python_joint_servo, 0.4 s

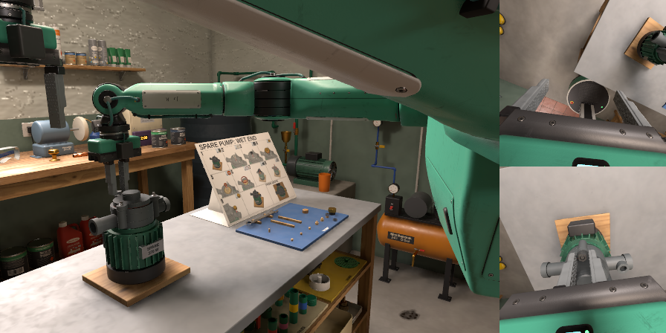R joints 90 13 -88 43 -91 90 -135, 800 -143 1036, 0 1 -100, -25 -97 -1, 21. L joints 114 33 -99 81 -71 97 -133, 658 194 1224, 0 0 -100, 0 -100 0, 110. Torso joints 687. Base. Camera 229 518 1265, 33 -92 -21, -94 -34 -1
right.servo_j([1.562, 0.220, -1.542, 0.756, -1.591, 1.570, -2.358])
right.gripper.move(0.021)
left.servo_j([1.987, 0.572, -1.734, 1.407, -1.240, 1.692, -2.314])
left.gripper.move(0.110)
torso.move(0.687)
base.move(0.000, 0.000, 0.000)

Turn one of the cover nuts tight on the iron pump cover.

right.servo_j([1.563, 0.219, -1.543, 0.756, -1.595, 1.569, -2.256])
right.gripper.move(0.000)
